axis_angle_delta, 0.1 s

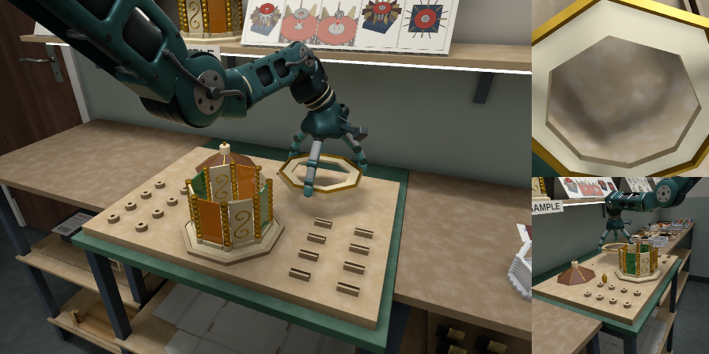R 493 -357 888, 0 1 -100, -11 99 1, 148, tips 0 -94 146, 80 46 147, -81 47 146. Base. Camera -156 -240 1242, 87 1 -49, 0 -100 -1

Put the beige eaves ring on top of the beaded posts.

position: -1.5 2.6 4.4; rotation: 0.88 0.47 0.00 1.6; thumb: 0.0 0.9 0.4; index: -1.4 -0.8 0.6; middle: 1.4 -0.8 0.6
base: 0.0 0.0 0.0
